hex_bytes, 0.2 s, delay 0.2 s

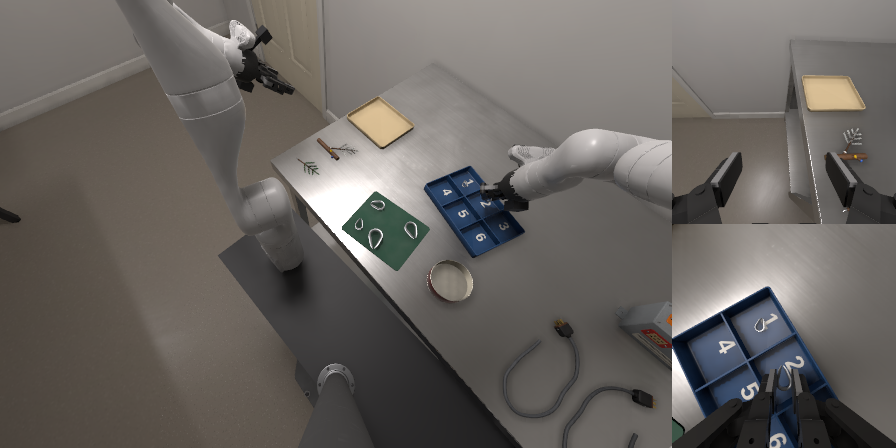R 410 613 377, 3 93 36, 99 0 -10, 16. L -153 517 690, 62 68 40, 59 -6 -81, 85. Camera 685, 0 90 43, 100 0 0

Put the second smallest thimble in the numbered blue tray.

8057FC7FB8067F9805FF2800800800800800800000
